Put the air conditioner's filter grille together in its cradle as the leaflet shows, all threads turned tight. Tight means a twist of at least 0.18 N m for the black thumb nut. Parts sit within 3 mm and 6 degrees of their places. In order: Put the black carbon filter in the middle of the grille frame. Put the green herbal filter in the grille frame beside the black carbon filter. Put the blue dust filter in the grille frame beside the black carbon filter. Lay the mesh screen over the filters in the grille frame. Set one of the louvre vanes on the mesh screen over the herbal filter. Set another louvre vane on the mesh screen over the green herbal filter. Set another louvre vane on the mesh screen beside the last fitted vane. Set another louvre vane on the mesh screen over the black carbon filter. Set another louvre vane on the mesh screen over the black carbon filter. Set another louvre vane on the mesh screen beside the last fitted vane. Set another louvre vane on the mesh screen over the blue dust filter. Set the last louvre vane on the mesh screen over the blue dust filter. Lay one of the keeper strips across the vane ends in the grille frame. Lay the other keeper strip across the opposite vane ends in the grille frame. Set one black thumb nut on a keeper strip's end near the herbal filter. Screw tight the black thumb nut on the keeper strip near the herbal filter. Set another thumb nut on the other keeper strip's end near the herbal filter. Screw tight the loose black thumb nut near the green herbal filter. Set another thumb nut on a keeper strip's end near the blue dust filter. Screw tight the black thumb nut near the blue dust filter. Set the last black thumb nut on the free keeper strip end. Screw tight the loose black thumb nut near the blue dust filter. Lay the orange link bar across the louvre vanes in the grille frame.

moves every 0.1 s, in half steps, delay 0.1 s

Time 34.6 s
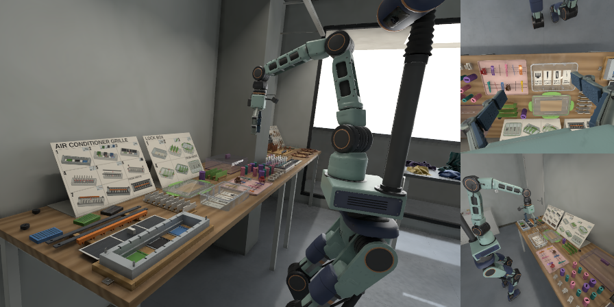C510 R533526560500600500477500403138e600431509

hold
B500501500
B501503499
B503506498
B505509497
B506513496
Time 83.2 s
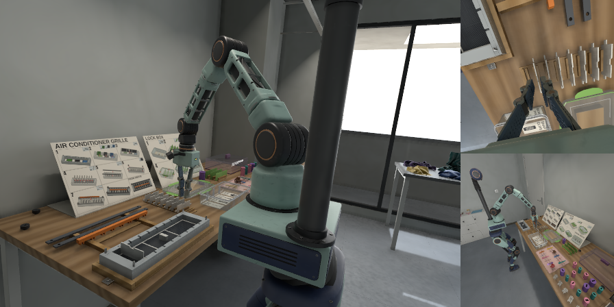C510 R459590508500600500412500547017e496457459

hold
hold
R500508500
R500518500
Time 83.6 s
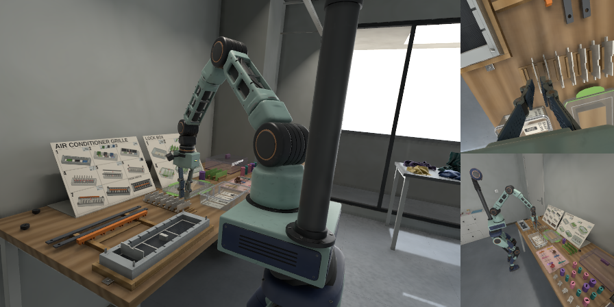C510 R459591508500600500412500548017e496457459

R500530500
R498534501
R500530500
R500522500
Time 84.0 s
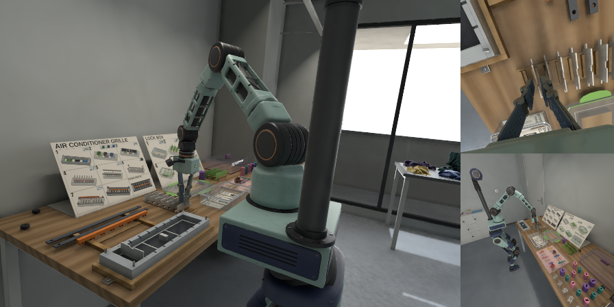C510 R459597508500600500412500548017e494460461

R500512500
R500506500
R500502500
hold
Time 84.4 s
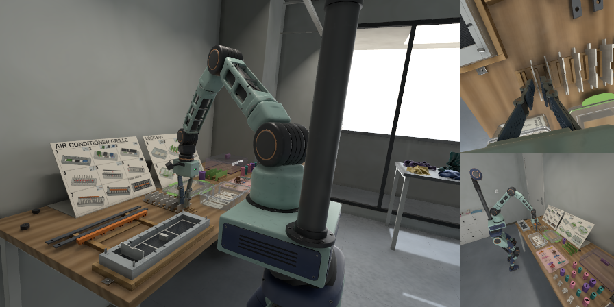C510 R459600508500600500412500548017e493462462

R500500500500500500483
hold
hold
hold
hold
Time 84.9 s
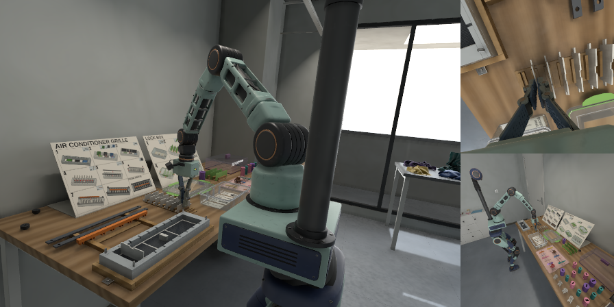C510 R459600508500600500412500548003e493462462

hold
R500488500
R500472500
R499446498500498500500e522470484
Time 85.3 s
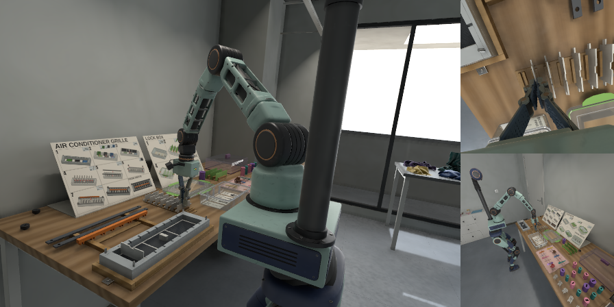C510 R459599508500600500412500548002e493462462

R499428492499494498500
R497434462499482498500
R492454430498466501500
R487478406500454500500
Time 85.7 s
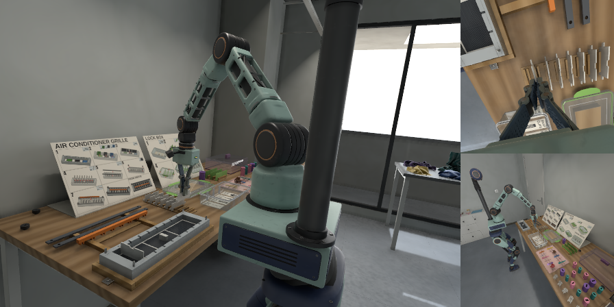C510 R459586504500600501409500542002e498453456

R485492391499446498500
R485500385499444498500
R485500385497444499500
R487500386497444499500
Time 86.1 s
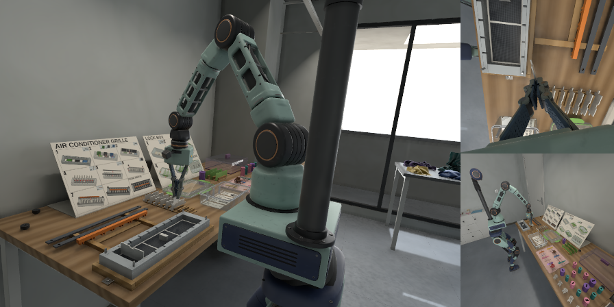C510 R456583482500600501400500505002e499445446

R487502386499442498500
R487502384500442500500
R486500387498444501500e499488470
R486500387497444499500e496490474
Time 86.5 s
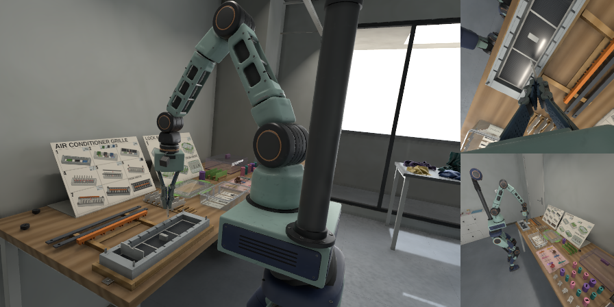C510 R452583457500600501407500462002e498441436

R486500387497444499500
R486500387497444499500
R486502389498444501500
R489510405500454500500
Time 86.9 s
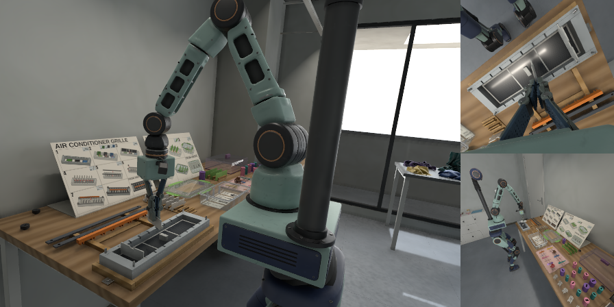C510 R449583432500600500432500427002e496439429

R491520426500464500500
R495526457497480499500
R498526484
R499516498498498501500
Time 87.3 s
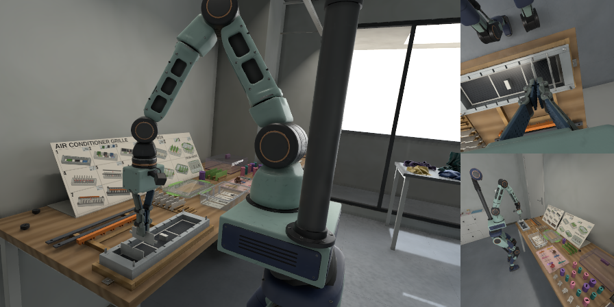C510 R447587416501600501454501411002e490441424

hold
hold
hold
hold
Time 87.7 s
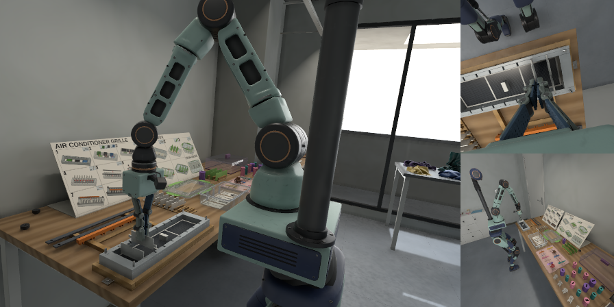C510 R447589416500600500455500411002e488442424

R500504500
R500510500
R500512500
R500512500
R500512500
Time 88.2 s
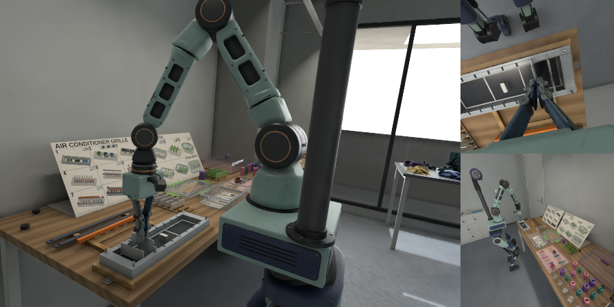C510 R447591416500600500455500411002e487443424

R500512500
R500510500
R500510500
R500508500
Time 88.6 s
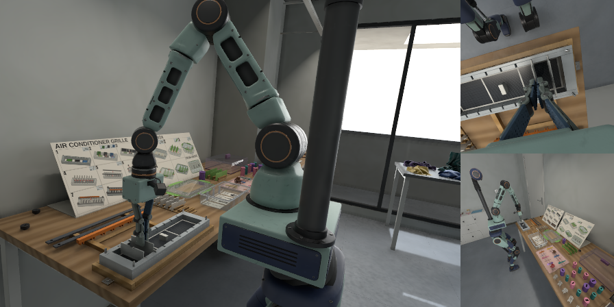C510 R447593416500600500455500411002e485444424

hold
hold
hold
R500500500500500500510
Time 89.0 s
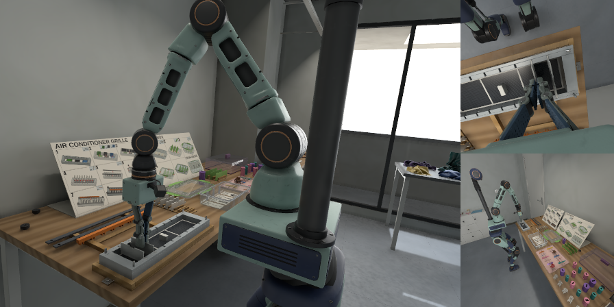C510 R447594416500600500455500411002e484445424

R500500500500500500508
hold
hold
R500494500
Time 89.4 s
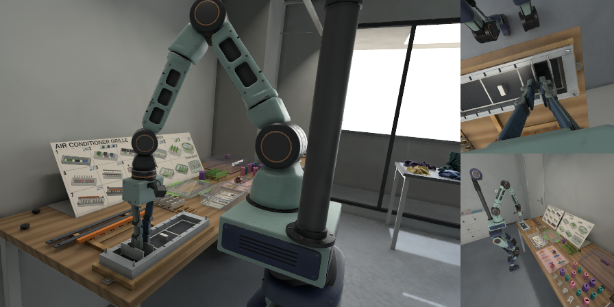C510 R447594416500600500455500411014e484445424

R500484500
R501474508500504500500
R502466521500510500500
R502472542500518500500
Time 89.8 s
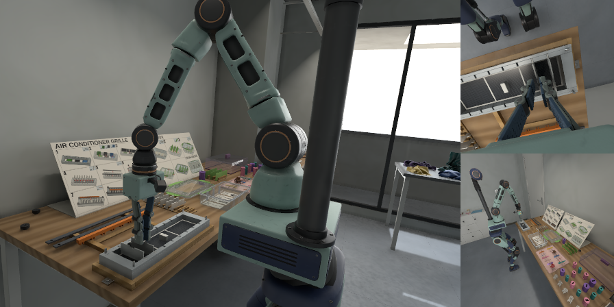C510 R447590417500600500453500412014e487443424

R502488566500530500500
R503498590500542500500e516504539
R504500609500550500500
R507500616500554500500
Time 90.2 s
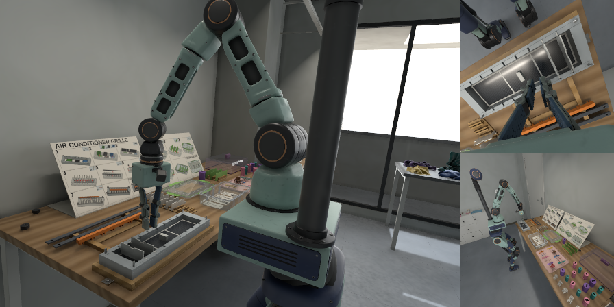C510 R448587433500600500432500427014e492441430

R505500617500554500500
R505500617502554499500
R506500619503554501500
R504500620503554501500
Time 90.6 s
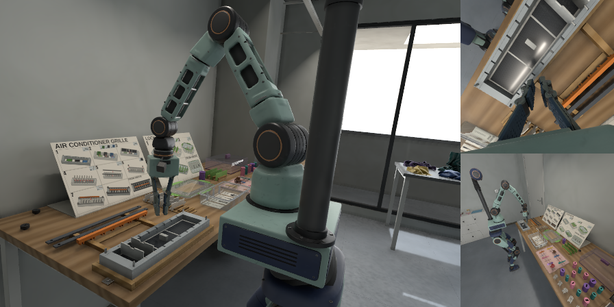C510 R449587459500600500408500460014e495444440

R506500619500554500500
R506500619500554500503e504526546
R505500617503554501500e501528545
R504500615503554501500
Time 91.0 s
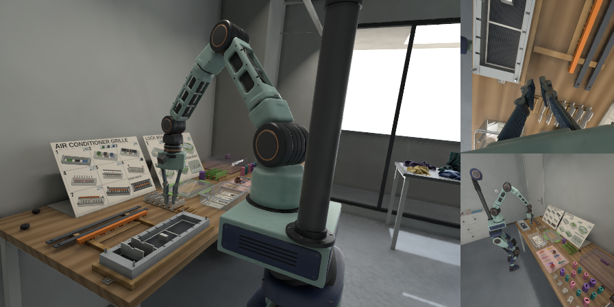C510 R451587484500600499400500501017e496449449

R506500612500550500500
R505504595500544500500
R504508572503538501500
R502514547503528501500
